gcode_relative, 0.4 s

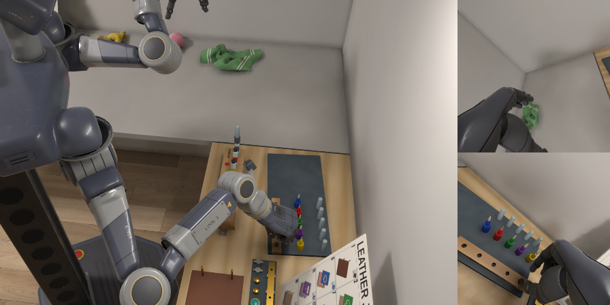R 478 -373 66, 0 1 -100, 89 -46 0, 7, tips 15 31 125, 16 63 126, 6 43 74, -10 40 66, -21 39 59. L 478 262 381, 0 0 -100, -100 0 0, 96, tips 15 12 123, 21 -106 124, 4 -106 125, -13 -107 122, -28 -104 102. Base. Camera 97 -908 1041, 28 63 -72, 91 -40 0

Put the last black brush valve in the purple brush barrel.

T1 G91 G1 X-2.3 Y-0.8 Z-19.1 A-0.4 B0.3 C0.0 S7.0
